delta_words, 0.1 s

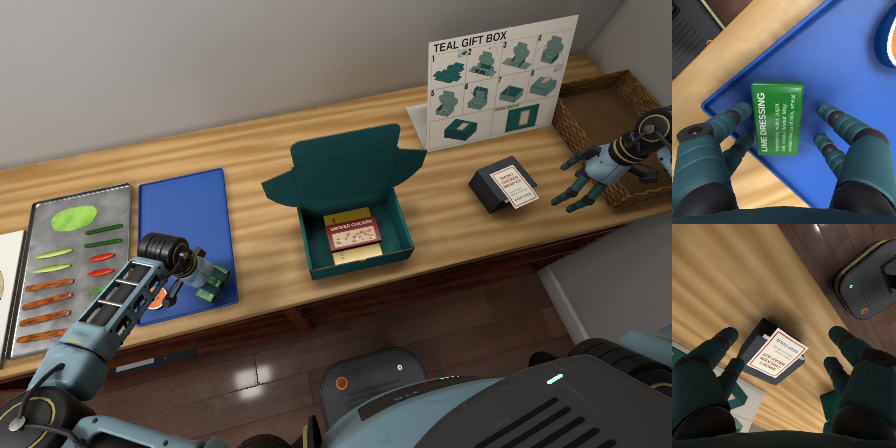R 533 659 397, -13 99 6, -46 -1 -89, 90, tips 18 -53 131, 19 52 131, -19 53 131, -19 -53 131. L -340 796 212, 0 100 0, -93 0 37, 64, tips 19 40 131, 19 -40 131, -19 -41 131, -19 42 132. Base. Camera 1681, -2 91 42, 100 2 0

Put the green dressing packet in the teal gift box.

R right 0 tipaway 0 open 1t500500500i500500500m500500500r500500500 L left 4 down 5 away 2 tipaway 0 open 6t500503500i500497500m500498499r500501500 B500500500
